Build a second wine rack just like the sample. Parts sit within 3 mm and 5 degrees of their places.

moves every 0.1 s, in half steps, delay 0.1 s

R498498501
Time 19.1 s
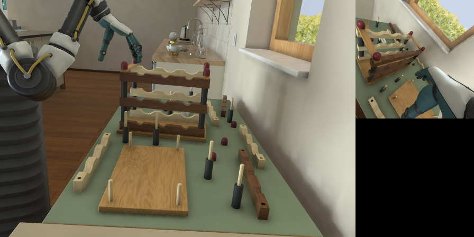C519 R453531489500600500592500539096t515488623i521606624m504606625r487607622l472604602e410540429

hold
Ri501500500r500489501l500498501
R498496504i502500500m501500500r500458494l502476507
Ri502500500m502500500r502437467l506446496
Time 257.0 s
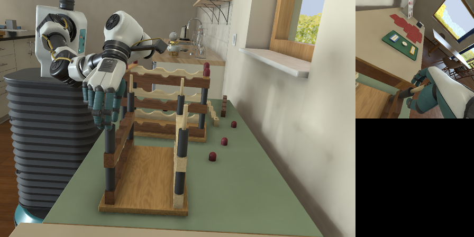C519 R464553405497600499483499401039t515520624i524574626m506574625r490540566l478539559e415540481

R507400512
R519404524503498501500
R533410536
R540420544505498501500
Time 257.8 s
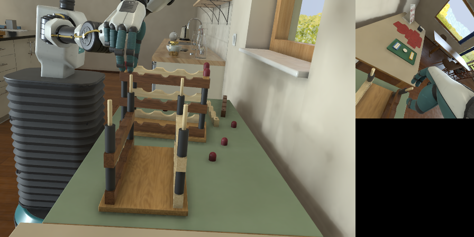C519 R474523415496600503486503401039t515520624i524574626m506574625r490540566l478539559e436515492

R504482511
R499494505
hold
hold
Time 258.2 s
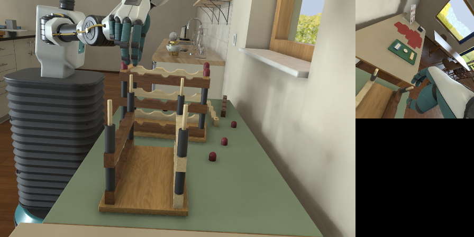C519 R476520416496600504486503401039t515520624i524574626m506574625r490540566l478539559e437510494

hold
R496496505 B500500501
B500502508
B500505520
B499509536
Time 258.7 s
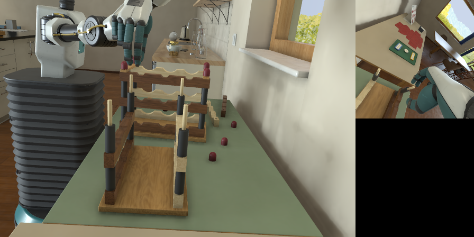C519 R478520418496600504487504401039t515520624i524574626m506574625r490540566l478539559e438510495

B499513549
B499516560
B499518568
B498519573
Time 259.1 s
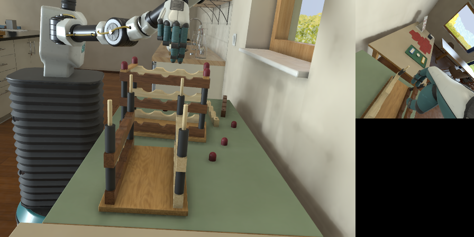C519 R504520444496600503503503400039t515520624i524574626m506574625r490540566l478539559e451510511

B498519575
B498518571
B498518568
B499515559
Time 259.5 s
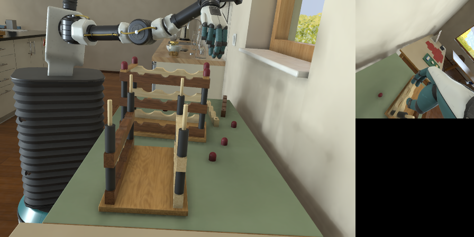C519 R531520485495600502524503403039t515520624i524574626m506574625r490540566l478539559e465510539

B499512548
B499509534
B500505519
B501502510
